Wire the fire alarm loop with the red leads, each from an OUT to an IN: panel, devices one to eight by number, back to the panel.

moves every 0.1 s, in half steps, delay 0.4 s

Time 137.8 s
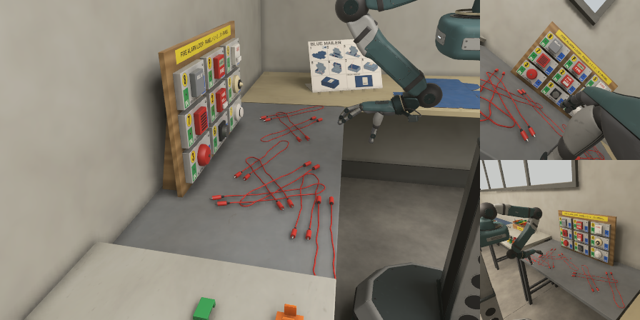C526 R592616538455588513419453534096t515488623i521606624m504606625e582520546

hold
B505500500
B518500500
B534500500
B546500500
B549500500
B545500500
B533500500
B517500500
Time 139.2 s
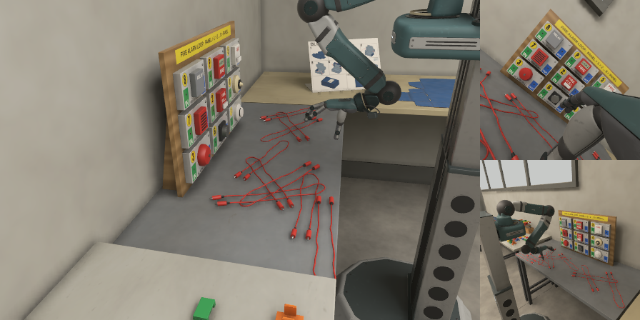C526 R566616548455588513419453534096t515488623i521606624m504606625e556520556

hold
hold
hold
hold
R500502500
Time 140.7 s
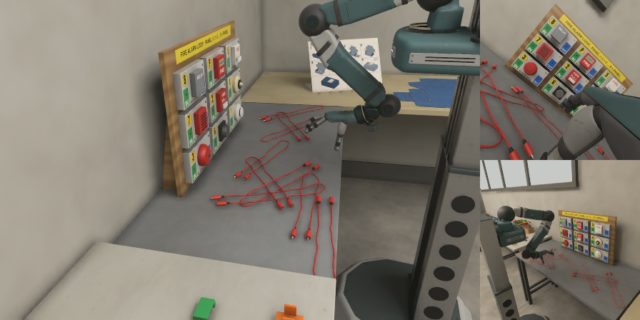C526 R567627548455588513419453534096t515488623i521606624m504606625e557530556

R500538500e500538500
R500536500e500536500
R500534500e500534500
R500532500e500534500
R500536500e499536501
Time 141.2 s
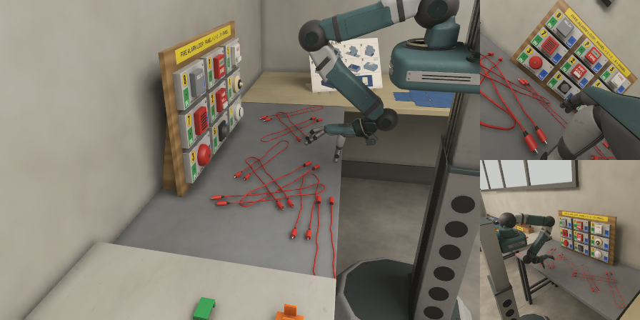C526 R567639548455588513419453534096t515488623i521606624m504606625e557542556

R499538501e499538501
R496540504e503544500
R491538505t501493498
R496502501500500500500i500498501m500498500
Rt501490497
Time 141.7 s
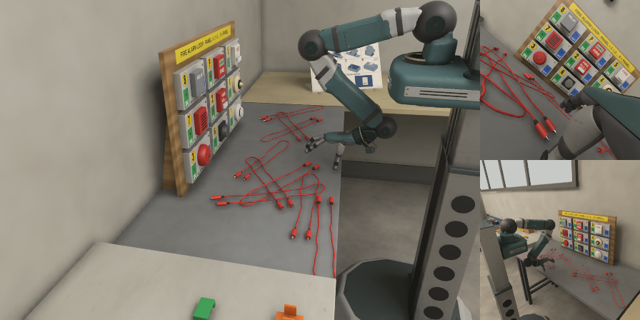C526 R567646547456589512418455535096t515493624i521606624m504606625e556549556

Rt501496499
Rt500501500
R501502501
hold
Ri499501500m500487500
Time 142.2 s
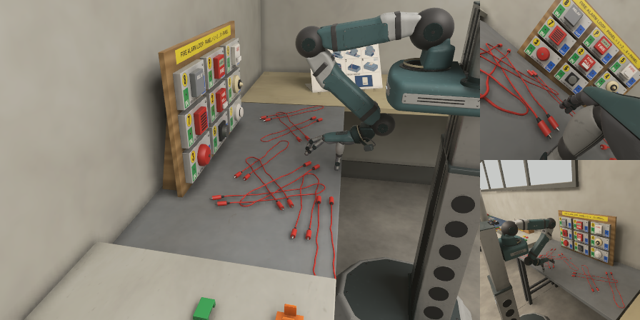C526 R567647547461591510416460536096t515488623i521604625m504605625e555546556

Rt499500500i497501499m500462490
Rt499499500i495501499m501445467
Ri495502499m502455452
Rm502478461
R500502500
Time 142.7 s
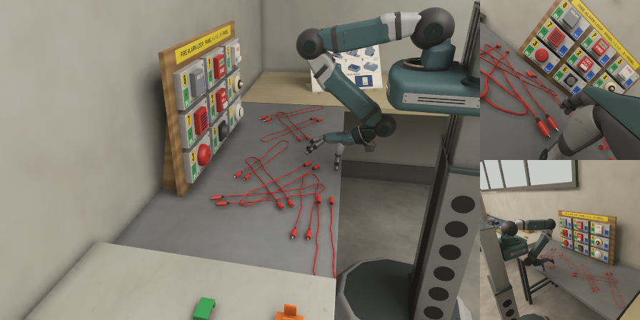C526 R568647547459591511417458536096t516489623i521604625m504597625e555548556

hold
Rm500500498
R499490501t499508501i500491501
R498460507500502500500t499511501i500488501
R493440522499508499500t499514501i500486501
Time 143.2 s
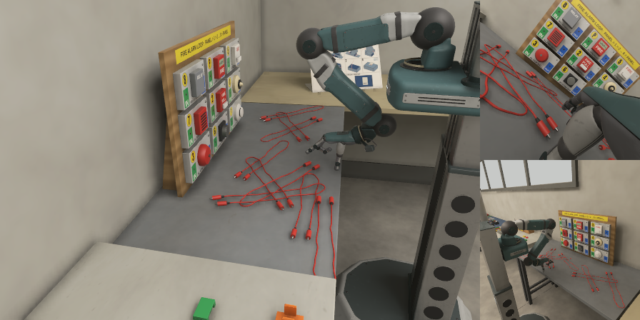C526 R568646547459591511416458536071t516488623i515605624m506544576e555548556

R483452556496520496500t500512500i500487500
R475472588495528494500t500511500i500487500
R470482606493532493500t500512500i500488500
R469486615490532492500t500512500i500488500
R471488616489530491500t500511500i500488500
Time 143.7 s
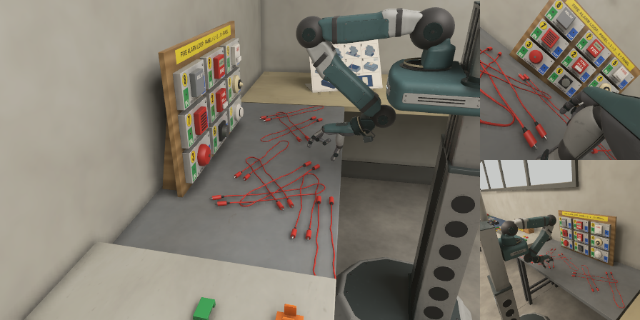C526 R567639549460591512417459538054t515499625i515593625m506544574e555540559

R469488618490526492500t500509500i500493500
R469488618490524492500t500509500i500495500
R472490618490522492500t500501499i500496499
R472490618490520492500t501515496i502480495m500500498
R471490616489518494500t500502500i500497500m500499500
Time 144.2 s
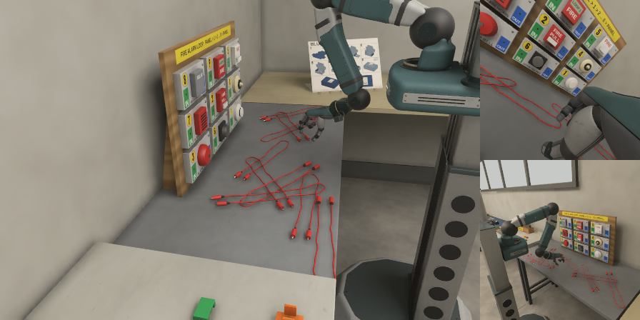C526 R558634580471595514430469565025t515518625i515572625m506544574e568513576

R471492616489518494500t501517496i502487496m500500498
R472496615489516494500t500497501i499509502m500500501
R474500613490514495500t500496501
R474502611490514495500
R474504611490512495500
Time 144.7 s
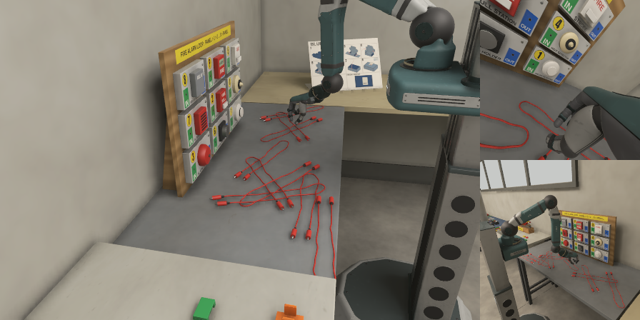C526 R550631612479597509443481580007t515529623i516560624m506543573e582499583

R473504609490512495500
R474506611490510495500
R474510605492510497500
R479518595492510497500
R482526581494508497500
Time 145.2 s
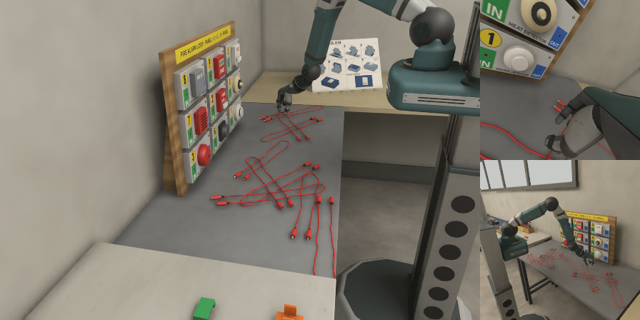C526 R542632642485599501453492588013t515527624i515567625m506544574e587501589

R486538564497504500500
R490540542500502500500
R495524518
hold
hold
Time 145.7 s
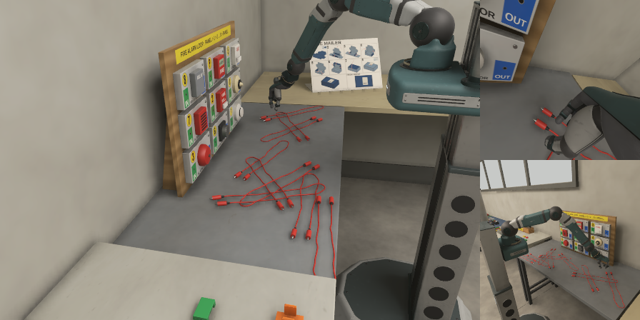C526 R535637667488599494461501592014t515526624i515567625m506544574e588516596

R500500500500500500500
hold
R500502500
hold
hold
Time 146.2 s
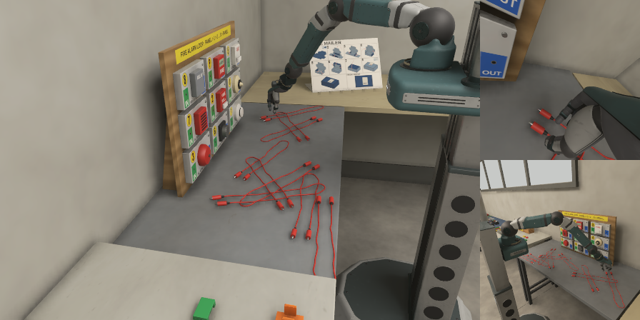C526 R534641671488599494461501592014t515526624i515567625m506544574e588525598

hold
R497504500
R494508500
R493510501
R493510501
R494510500
R494510500500498500500
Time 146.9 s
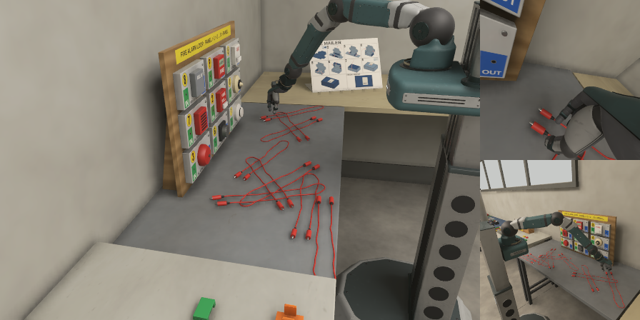C526 R534642671488599494461501592014t515526624i515567625m506544574e588526598

R494510500
R493508501
R494508500
R496510498
R494510500
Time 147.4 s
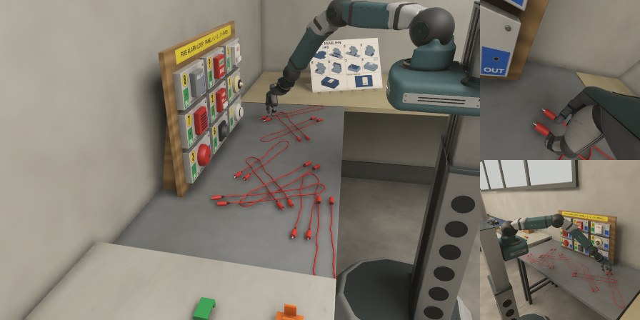C526 R532644671488599494460501592014t515526624i515567625m506544574e587529598

R493510501
R496510501
R497510500500498500500
R497510500
R497510500
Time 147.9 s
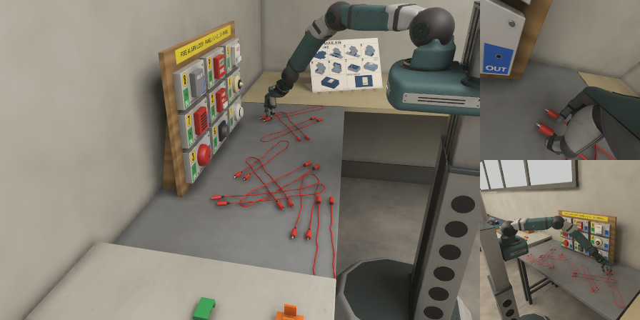C526 R530647672488599493460501592014t515526624i515567625m506544574e587533598

R499508501
R500508500
R500508500
R500506500
R500504500
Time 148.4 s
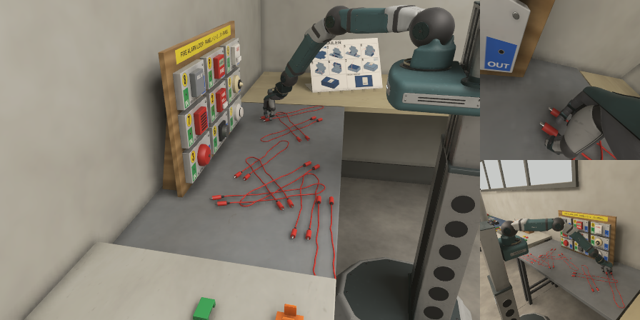C526 R530650672488599493459501591014t515526624i515567625m506544574e586536598

R500504500
R500506500
R500506500
R501506499500500500500
R501508499
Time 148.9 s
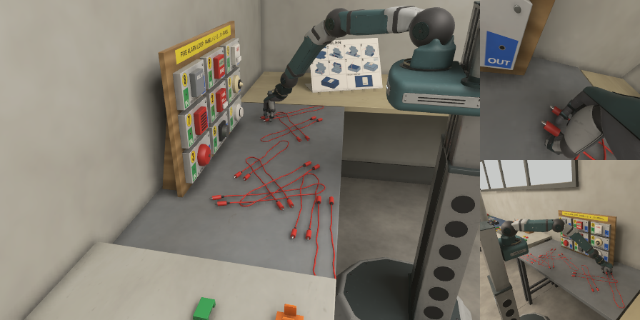C526 R530652672488599493459501591014t515526624i515567625m506544574e586538598

R500500500
Rt499500501i499501501
hold
hold
Ri500501500
hold
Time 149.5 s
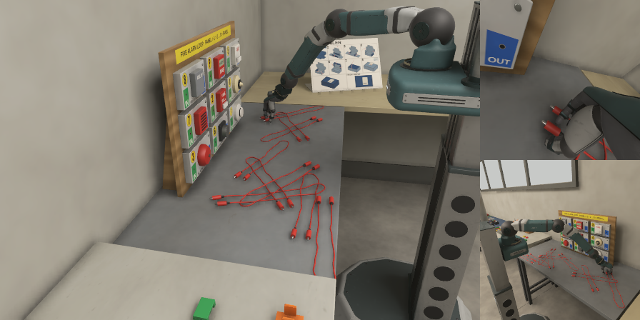C526 R529652672488599493459501591014t515526624i515567625m506544574e586539598

R501504499t500500499
R501506499499500499500
Rt500506500i500495500
Rt500505500
Ri500494500
Rt500505500i500493500
Ri501493500
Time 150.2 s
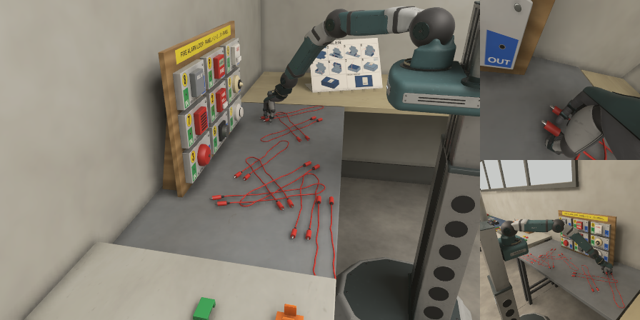C526 R529652672488599493459501591014t515527624i515567625m506543574e586539598

Rt500504500i501492499
Rt500505500i501491499
Rt500502499i501495498
Rt500503498i501495498m500500499
Rm500500498
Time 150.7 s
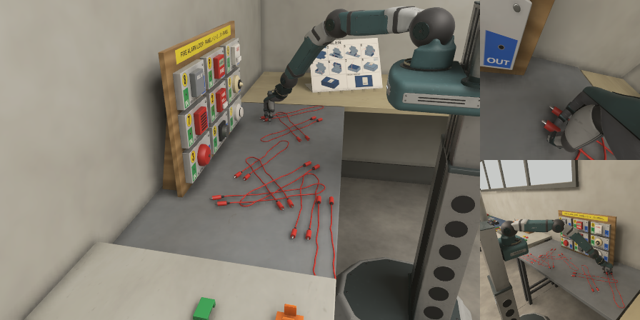C526 R529652672488599494459501591003t515534625i515561627m506543574e586539598

Rt500503499m500500497
hold
hold
R503506500494518511500
R504506502491534522500
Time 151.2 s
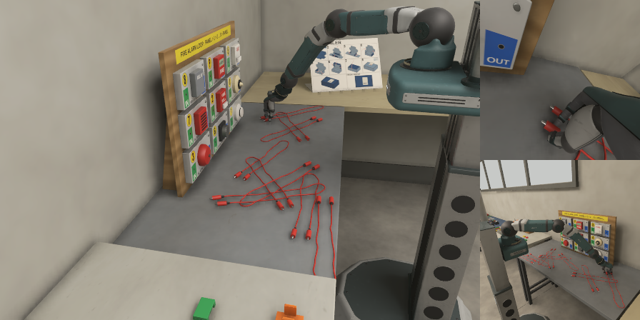C526 R530652672488599493459501591002t515534624i516559626m506544573e586539598

R506506503490538528500
R504506504492538529500
R504506504494536532500
R506508503496534534500t503504499m500500499
R506508503500532535500
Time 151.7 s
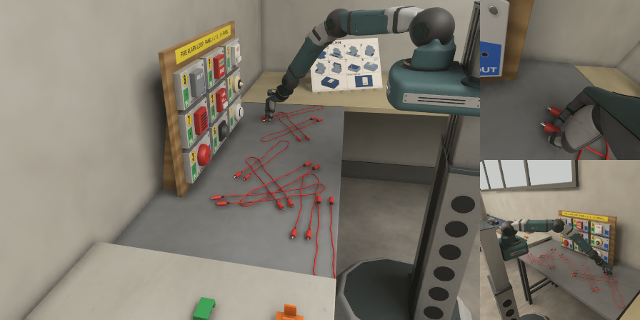C526 R530652672476597492474502597003t514533624i516558626m506544571e587538598

R506510503501532537500
R506510500503530538500
R506510500504526540500
R506510500508524541500
R506512500508520539500
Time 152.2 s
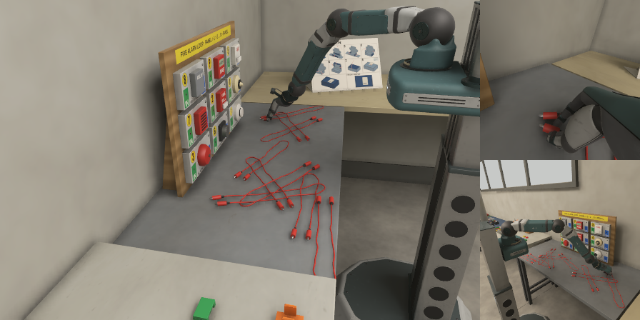C526 R530652674446584501506502600002t516533624i516558625m506544570e588539599

R504508499505512526500
hold
hold
hold
hold
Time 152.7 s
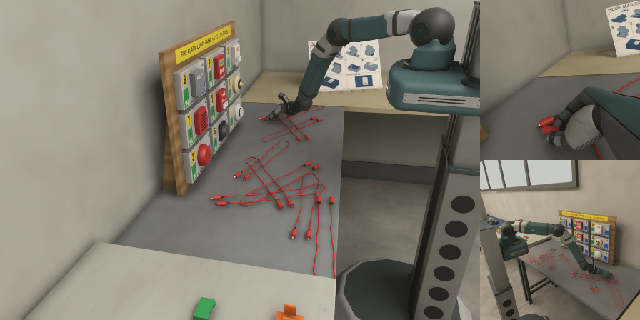C526 R530653674422560519526503597003t517533624i516557625m506544570e589546599

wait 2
R501504501t499509498i500495499
Rt500514496i501491497m500500498
R500500500t500517494i501488496m500500497
R500486500i502488496m500500497
R500468500t500515495m500500497
R500448497i502486495m500500497
R499436490497500500500m500500497
R497430470490502504500
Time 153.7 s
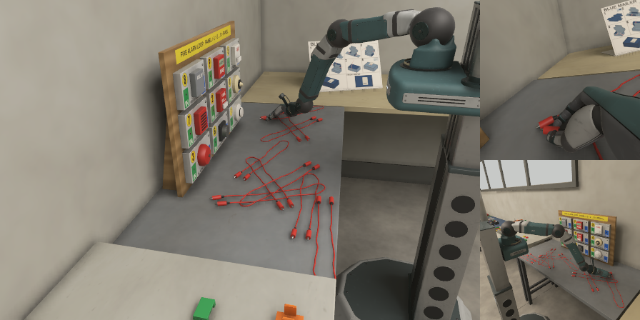C526 R530652674421558520526503596001t516534624i516557625m506544569e589547599

R498426448484502506500t502514496m500501498
R497426432481502506500
R493426425480502508500
R492426423478504506500
R494426422478504506500
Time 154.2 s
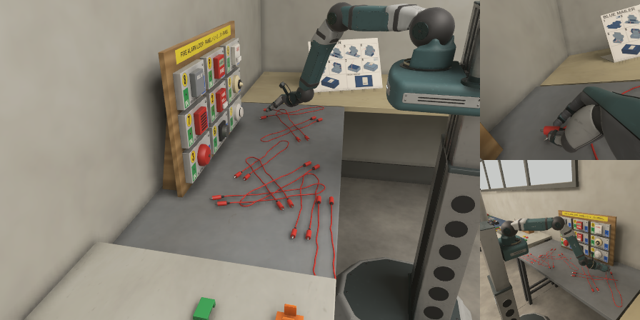C526 R530639671421558518527506596001t515535624i516558626m507544564e588531599

R491426422478504506500
R485428421477502505500
R479428421477502505500
R477430421479502503500
R472432422477502502500
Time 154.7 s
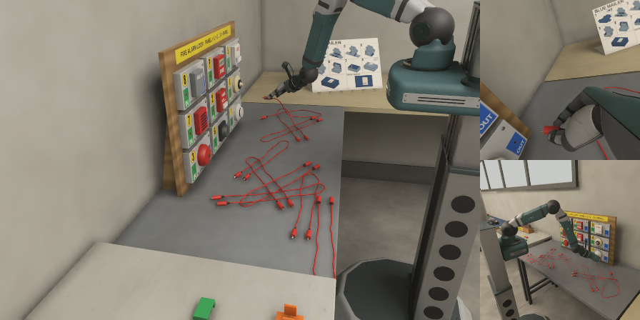C526 R530618652418555511529525592001t515535624i516558626m507545563e587503590

R467432422477500502500
R461434422477500502500
R457436423477500499500
R454436423477500499500
R451436423479500498500
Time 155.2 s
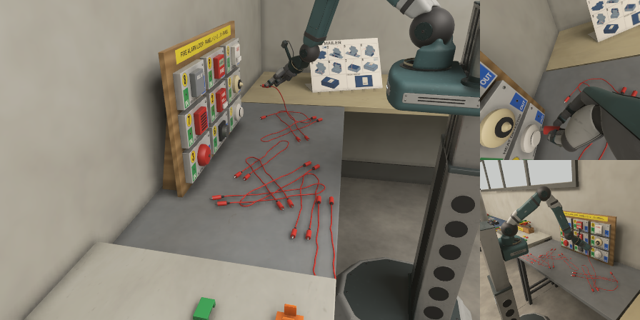C526 R526599631415553502530545584001t515535624i516558626m507545563e590481575

R449442430480500496500
R446450441483500496500
R441464462487498498500
R436476483493498498500
R432490500496496498500
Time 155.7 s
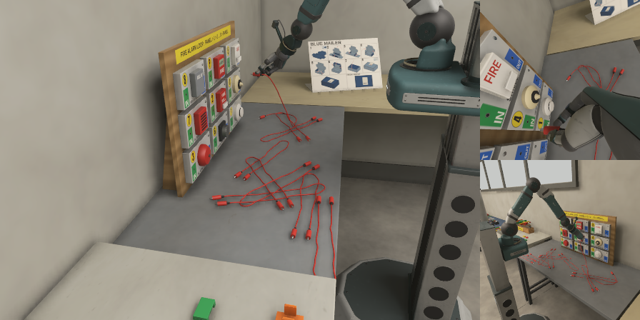C526 R515581611416553492531561573001t515535624i516558626m507545563e594468559

R434498511
R459500508
hold
R500498500501500501500
hold
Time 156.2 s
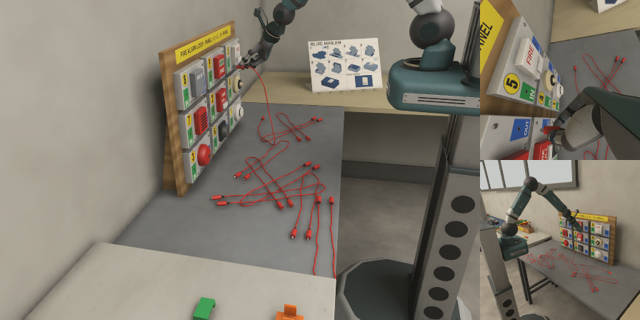C526 R499572603417554486532567567001t515535624i516558626m507545563e591468554

hold
hold
hold
hold
hold
